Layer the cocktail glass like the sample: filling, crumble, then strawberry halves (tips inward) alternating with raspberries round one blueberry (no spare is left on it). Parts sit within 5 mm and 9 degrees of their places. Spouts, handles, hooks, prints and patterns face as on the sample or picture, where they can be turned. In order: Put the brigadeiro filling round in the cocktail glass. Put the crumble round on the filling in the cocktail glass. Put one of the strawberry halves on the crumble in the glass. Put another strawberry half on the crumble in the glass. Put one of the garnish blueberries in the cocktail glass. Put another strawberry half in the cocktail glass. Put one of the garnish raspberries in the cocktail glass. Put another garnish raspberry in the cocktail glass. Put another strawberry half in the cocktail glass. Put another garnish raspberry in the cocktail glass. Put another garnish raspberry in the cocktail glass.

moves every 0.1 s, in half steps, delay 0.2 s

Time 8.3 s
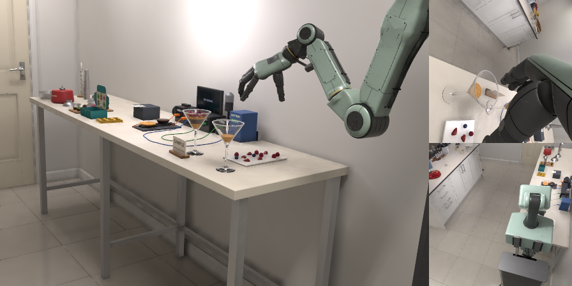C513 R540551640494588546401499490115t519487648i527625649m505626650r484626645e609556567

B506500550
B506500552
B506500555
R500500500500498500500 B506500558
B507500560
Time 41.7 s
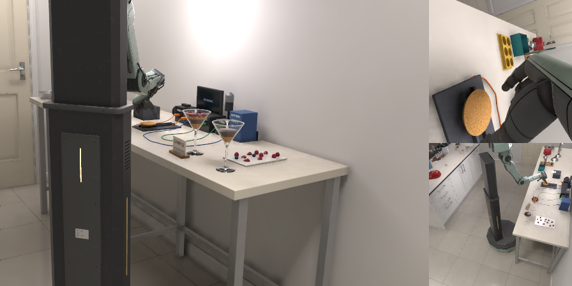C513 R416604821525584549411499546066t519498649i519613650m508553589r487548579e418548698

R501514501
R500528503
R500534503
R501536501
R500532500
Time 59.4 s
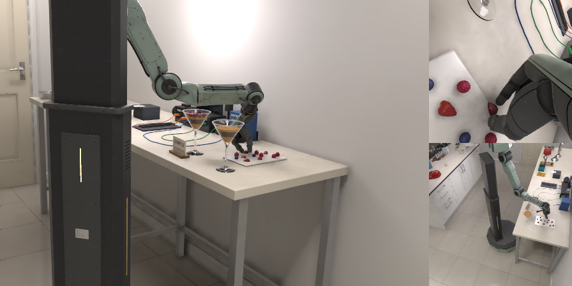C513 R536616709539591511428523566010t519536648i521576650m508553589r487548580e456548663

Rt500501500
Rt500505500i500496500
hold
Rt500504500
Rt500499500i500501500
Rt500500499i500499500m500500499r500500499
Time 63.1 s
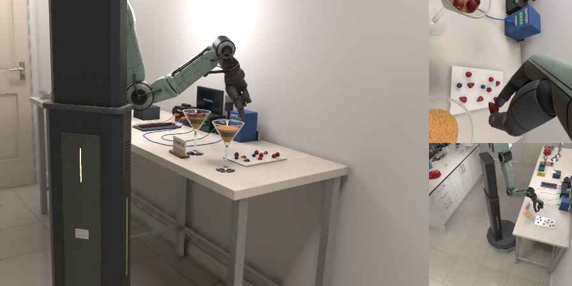C513 R527571670538588473515523596004t519540649i521573651m508553587r487548578e434557652

R488486460499534499500
R487488458497534497500
R487490458497534497500
R484494458499534499500
R484496458499534499500
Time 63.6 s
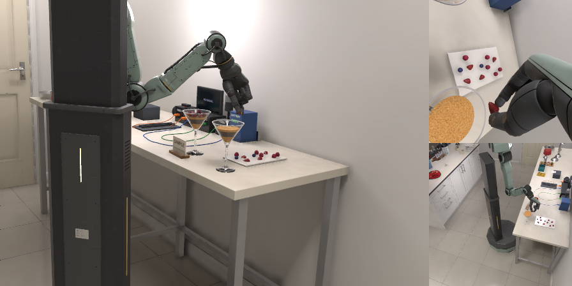C513 R524566658528588461545523586004t519540649i521573651m508553587r487548578e430558651

R485500459497532497500
R488506465496528498500
R489510472497522500500
R491520481500516500500
R495528488499510499500
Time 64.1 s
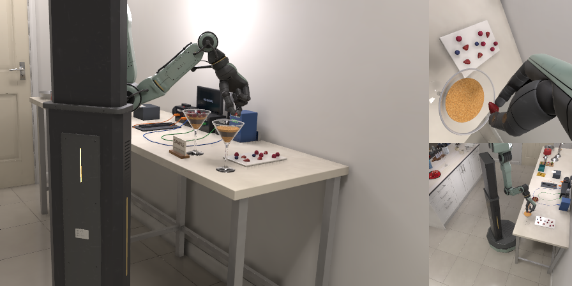C513 R519566647517587453569523569004t519540649i521573651m508553587r487548578e424559650

R498518494
R499506499
hold
hold
R500512500
R500522500
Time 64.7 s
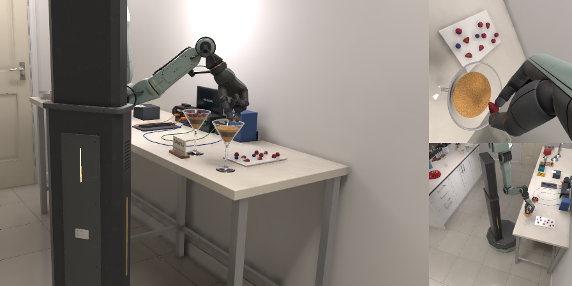C513 R518571644515586452573523564004t519540649i521573651m508553587r487548578e419559650

R500522500
R500518500
Rt500501500i500499500
R500504500t500499500i500501500
hold
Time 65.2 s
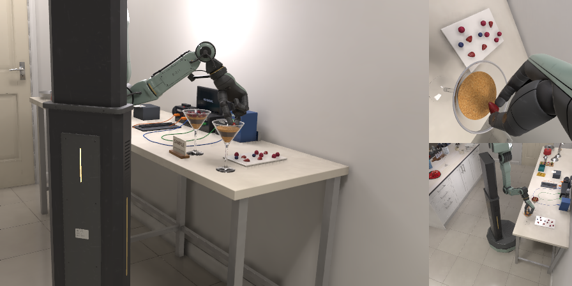C513 R518575644514586452573523564004t519540649i521573651m508553587r487548578e417559650

Rt500499500i500501500
Rt500498500i500502500
Rt500497500i499503500
Rm500500501r500500501
Ri500501500m500500502
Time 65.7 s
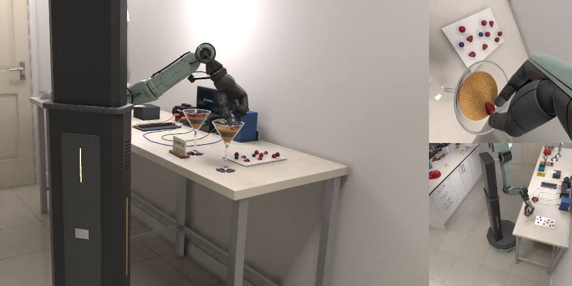C513 R518576644515586452573523564006t519539649i521574651m508553587r487548578e417559650

Rr500500502
hold
Rt501500500
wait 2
R500488500
R500474500501502501500
R504464504501504501500t500499499i500501499
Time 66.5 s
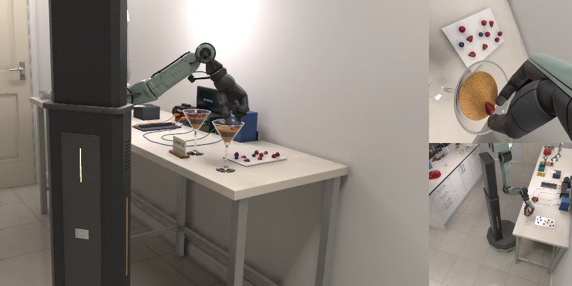C513 R518575644514586452573524564009t520536649i521576651m508553589r487548580e417559650

R512460511504508502500
R524468521510518505500t500499500
R534482532514526506500
R539494535517530507500
R540500536518530505500
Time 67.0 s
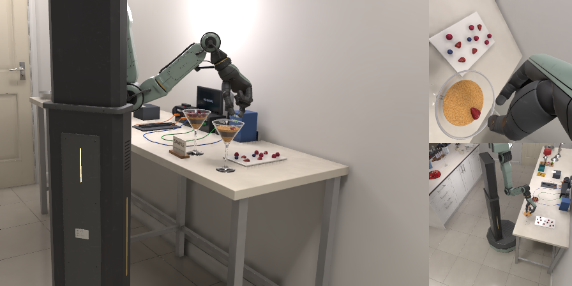C513 R522567648508589455579522558011t520535649i521577650m508553589r487548580e426558651

R538504536518530502500
R535508536517532501500
R535514536518532500500
R535520536517530498500
R532528533516530497500
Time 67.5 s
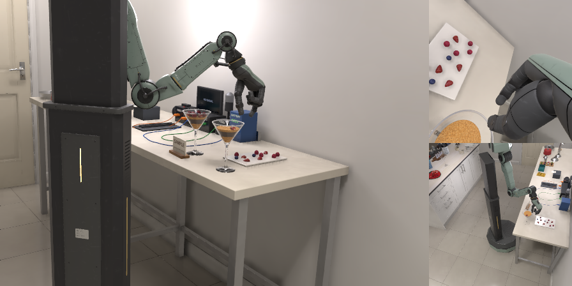C513 R532568659493595471592518535011t520535649i521577650m508553589r487548580e439556653

R529534533517530495500
R525540531516530494500
R521546530515530492500
R518548529513530491500
R514548528513530491500
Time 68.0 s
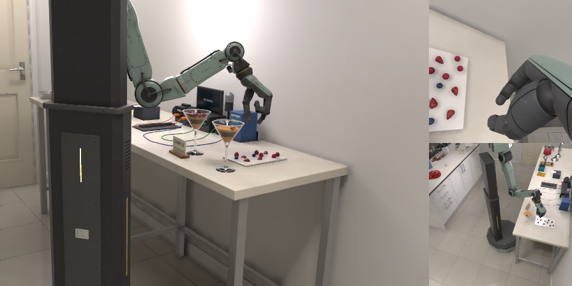C513 R540577669489599489599512509011t520535649i521577650m508553589r487548580e441555655

R509546525513530491500
R505544520515530490500
R502540520515530490500
R500540518513530491500
R499538520512530489500
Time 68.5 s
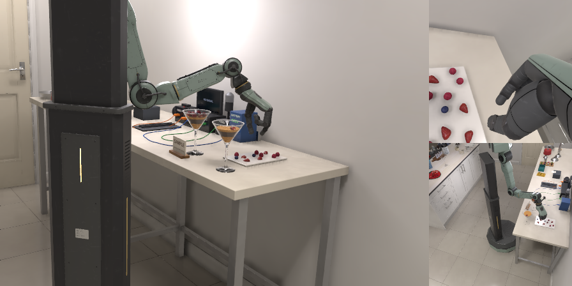C513 R543590676496600504598505481011t520535649i521577650m508553589r487548580e435556656

R498540518513530488500
R495544515512526489500
R495544512510522491500
R497544508507516493500
R500542506
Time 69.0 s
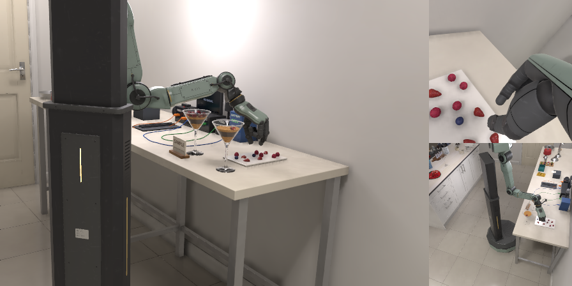C513 R543601681508598516590500455011t520535649i521577650m508553589r487548580e429558656

R500526503500502497500
R500508500
R499500499500500500500
hold
R503500500
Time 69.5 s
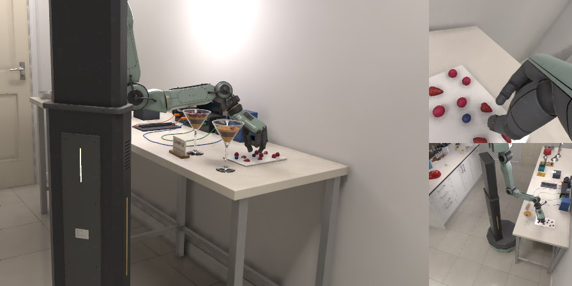C513 R543609683512598517587498451011t520535649i521577650m508553589r487548580e426558656

R518510508
R532520515
R528528513
R516528509
R505518503
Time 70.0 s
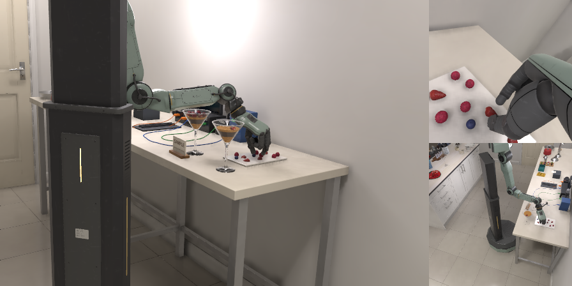C513 R548612684512598517587499451011t520535649i521577650m508553589r487548580e430557657

hold
hold
Rt500503500
Rt500506500i500497501
Rt500506500
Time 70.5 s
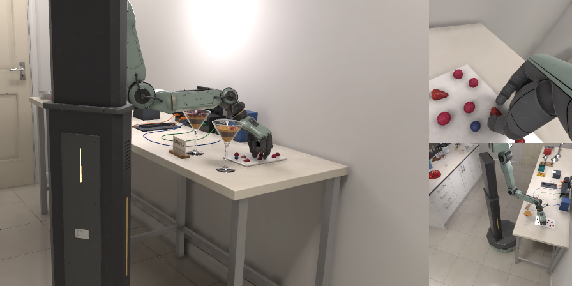C513 R549615685512598517587498451011t520535649i521577650m508553589r487548580e432557658

Rt500505500i500496500
Rt500505500i501494500
Rt500505500i501494500
Rt500505500i501494500
Rt500502499i500497499
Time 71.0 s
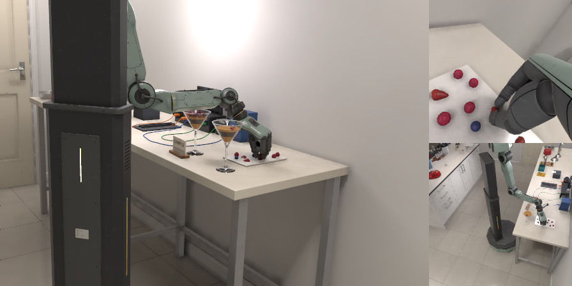C513 R549615685512598517587498451000t520544649i521571651m508553589r487548580e432557658

Rt500501499m500499499r500500499
R503502500500502500500i500499499r500500498
R504500499500506500500m500500498
R506500498500510500500
R507500496500512500500
R506500495500514500500
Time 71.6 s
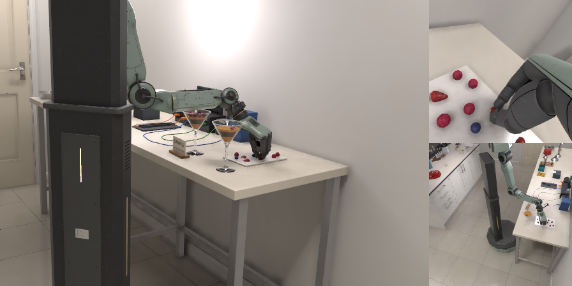C513 R549615685512598517586498449000t520545649i522568650m508552588r487548578e433557658

R506500495500514500500
R506500495500512500500
R507500493499512501500
R507500493499512501500
R507500496500512500500
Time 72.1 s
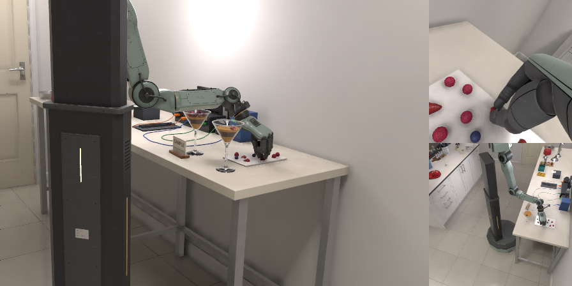C513 R551615684514598516579499439000t520545649i522568650m508553587r487548578e436556660

R506502495500512500500
R506502495500512500500
R510500491500508500500
R514500485
R511500488
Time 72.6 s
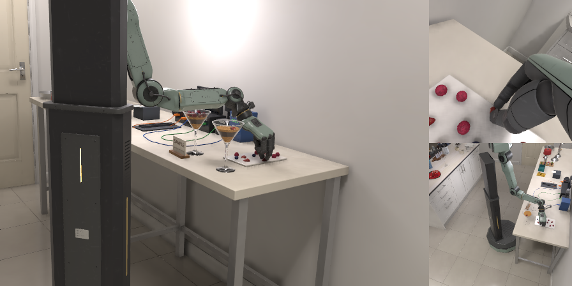C513 R553615682516598514571499430000t520545649i522568650m508553587r487548578e439555661

Rt500499500
Ri500501500
Rt500498500i500502500
hold
Rt500497500i499504500
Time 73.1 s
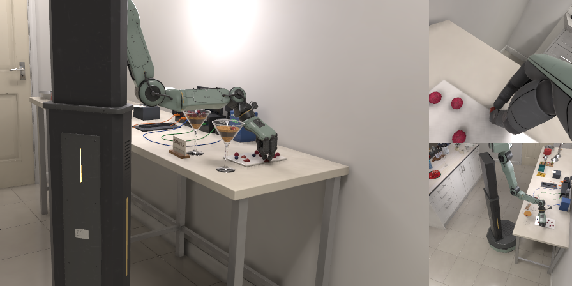C513 R555615680516598514571499429000t520544649i522568650m508553587r487548578e441554661

Rt500493500i499507500m500500501r500500501
R500500500
Rt500495500m500500502
Rr500500501
hold
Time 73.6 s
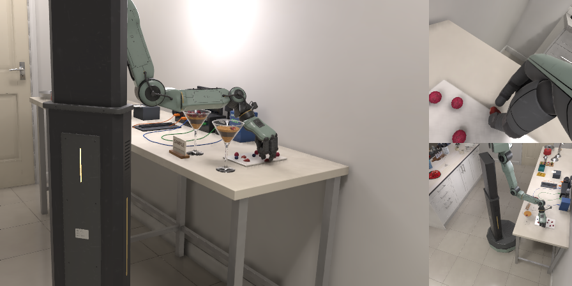C513 R555615680516598514571499429007t520538649i521575650m508553588r487548579e441554661

R500498500500502500500
R499490499503504503500
R497482497507504507500
R496484496512504511500
R493492495513506512500
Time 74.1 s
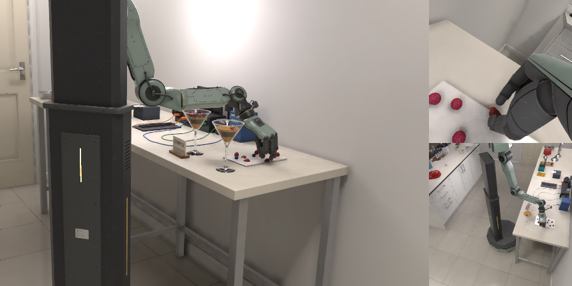C513 R555613680514598515569501428010t520536649i521576650m508553589r487548579e441554661

R492496494515508514500
R492498494515508514500
R493498495513506512500
R496498496511504509500
R499498499505502506500
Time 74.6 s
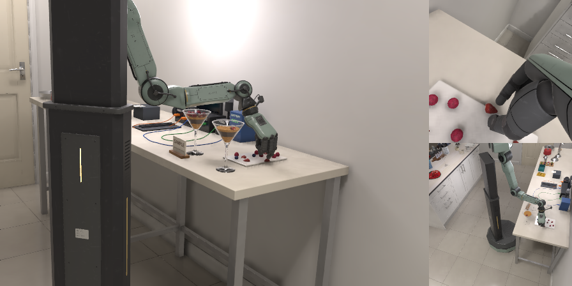C513 R553612679504596527563518425010t520536649i521576650m508553589r487548579e444553660

R499498499503502503500
hold
hold
R514510504500502500500
R524518506500504500500
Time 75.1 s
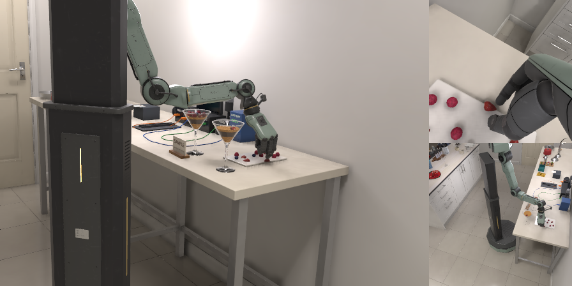C513 R552611678501595531561524425010t520536649i521576650m508553589r487548579e446553659

R521522505
R513524502499502499500
R504514502
hold
hold
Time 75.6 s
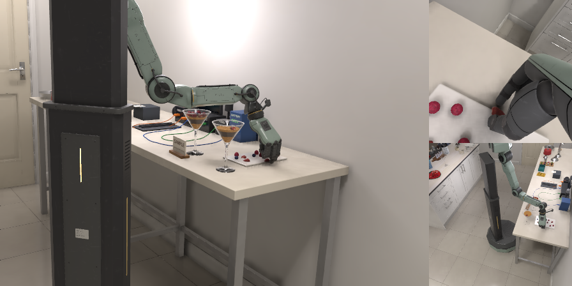C513 R557616679502595531559524423010t520536649i521576650m508553589r487548580e450551661

Rt500502500i500499500
Rt500505500i500496500
hold
Rt500504500i501496500
R499500499t500504500i501496500
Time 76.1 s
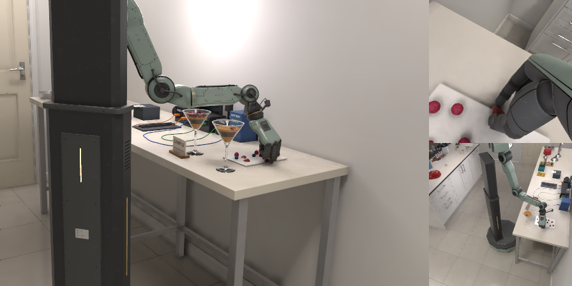C513 R557616680503595531559523423006t520539649i521574650m508553589r487548580e450551661

Rt500500499i500499500
R500500500m500500499r500500499
R500496500
R500488500t500502500m500500498r500500498
R500480500i500499500
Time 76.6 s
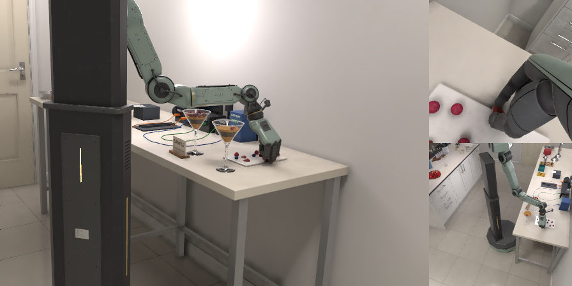C513 R556616679503595531559523423004t520540648i521572650m508553589r487548579e450551661

R500476500
R500474500t500501500
R501474501i500498499
R500484500
R500494500
